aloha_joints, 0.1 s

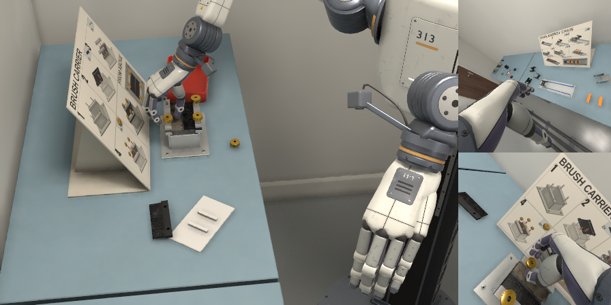R joints 58 125 -110 119 15 -20 94, 211 -605 958, 0 1 -100, 79 -62 0, 32, tips 15 23 124, 24 70 126, 7 70 125, -10 41 66, -21 39 60. L joints 94 22 -66 87 59 -97 56, 629 68 1285, 0 0 -100, -100 0 0, 96, tips 15 12 123, 21 -106 124, 4 -106 125, -13 -107 122, -28 -104 102. Torso joints 808. Camera 1237 217 1998, -63 -40 -66, -52 85 -1
[1.649, 0.392, -1.158, 1.517, 1.038, -1.695, 0.982, 1.00, 0.015, 0.012, 0.123, 0.021, -0.106, 0.124, 0.004, -0.106, 0.125, -0.013, -0.107, 0.122, -0.028, -0.104, 0.102, 1.005, 2.177, -1.919, 2.084, 0.268, -0.347, 1.635, 0.33, 0.015, 0.023, 0.124, 0.024, 0.070, 0.126, 0.007, 0.070, 0.125, -0.010, 0.041, 0.066, -0.021, 0.039, 0.060, 0.808]

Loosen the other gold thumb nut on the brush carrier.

[1.648, 0.391, -1.159, 1.513, 1.037, -1.693, 0.980, 1.00, 0.015, 0.012, 0.123, 0.021, -0.106, 0.124, 0.004, -0.106, 0.125, -0.013, -0.107, 0.122, -0.028, -0.104, 0.102, 1.107, 2.117, -1.923, 2.182, 0.411, -0.832, 1.899, 0.18, 0.015, 0.033, 0.124, 0.024, 0.064, 0.126, 0.007, 0.065, 0.125, -0.010, 0.041, 0.066, -0.021, 0.039, 0.059, 0.808]
